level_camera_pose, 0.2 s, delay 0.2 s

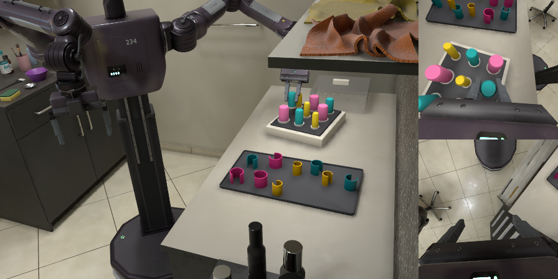R -363 453 875, 0 100 0, 97 0 24, 110. L 278 660 1446, -22 82 -52, -92 0 39, 31. Base. Camera 780, -4 49 87, 100 9 0
R409613469500600500597500524110 L569665612478582448408500539031 B500500500

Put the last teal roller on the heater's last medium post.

L570673612478583448408500539026
